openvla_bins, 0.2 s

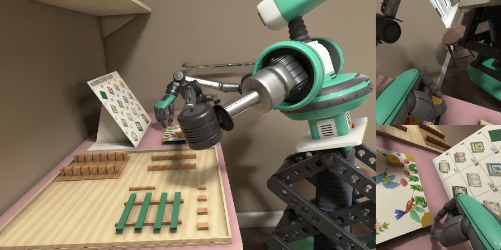R -95 -1 1422, 8 96 26, -74 23 -63, 4, tips 15 33 124, 16 61 126, 7 43 74, -10 41 66, -21 39 60. L 109 45 1200, 6 96 26, -74 22 -64, 5, tips 15 -32 125, 15 -61 126, 6 -43 73, -9 -41 65, -21 -39 59. Base. Camera 385, -7 -96 -26

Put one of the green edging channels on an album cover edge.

124 109 127 128 128 128 11 128 128 128 128 128 128 128 128 128 128 128 128 128 128 128 130 111 119 128 128 128 15 128 127 127 128 128 128 128 127 129 128 128 129 128 128 129 128 128 128
